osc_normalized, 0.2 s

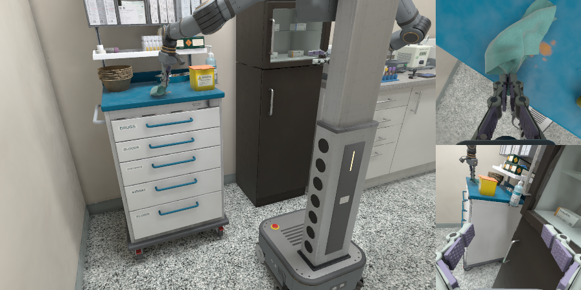R 416 -211 1117, 43 90 -7, 88 -40 26, 106. L 446 597 1047, 16 19 -97, 57 -82 -6, 3. Camera -858 805 1297, 86 -31 -41, -35 -94 -3

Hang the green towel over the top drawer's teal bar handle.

[-0.002, 0.000, 0.001, 0.000, 0.000, 0.000, -1.00, -0.010, 0.006, 0.169, -0.016, 0.095, -0.139, 0.92]
